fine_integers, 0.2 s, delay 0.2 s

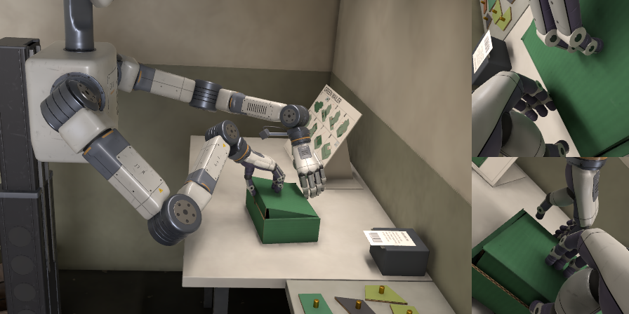R 548 31 100, 18 5 -98, 95 25 19, 50, tips 16 15 124, 21 79 125, 4 82 125, -12 76 122, -28 78 110. L 681 82 79, 22 18 -96, -12 98 15, 41, tips 15 -19 124, 21 -75 126, 4 -75 125, -12 -76 122, -28 -78 110. Base. Camera 348 -1442 745, 7 93 -35, 100 -6 5
54849,3113,10034,18424,23943,2250,5043,1578,1492,12434,2096,7919,12466,423,8151,12500,-1219,7610,12176,-2785,7807,10960,68121,8237,7898,-1461,28954,2466,4090,1495,-1920,12417,2130,-7505,12556,386,-7515,12542,-1235,-7558,12166,-2757,-7754,10951,0,0,0

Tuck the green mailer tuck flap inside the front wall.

54653,3062,9180,19003,24708,460,3311,1539,2293,12327,2097,7474,12466,424,7897,12509,-1222,7580,12173,-2782,7690,10962,68162,8224,7808,-1430,28964,2468,4129,1477,-1901,12418,2114,-7556,12565,387,-7541,12507,-1237,-7585,12162,-2741,-7800,10953,-1,-10,-4
